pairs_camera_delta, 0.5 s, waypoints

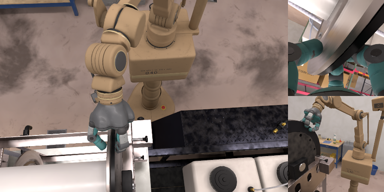R -76 120 595, 3 92 40, 100 -5 5, 27, tips 0 -31 119, 18 10 115, -18 10 116. Camera 2374, 3 -38 -92

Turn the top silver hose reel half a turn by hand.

position x=+2 y=+23 z=-18 rotation rx=+2.5 ry=-0.3 rz=+0.0 grip=-15 thumb thumb_x=+0 thumb_y=-1 thumb_z=+0 index index_x=+0 index_y=+0 index_z=+1 middle middle_x=+0 middle_y=+0 middle_z=+1
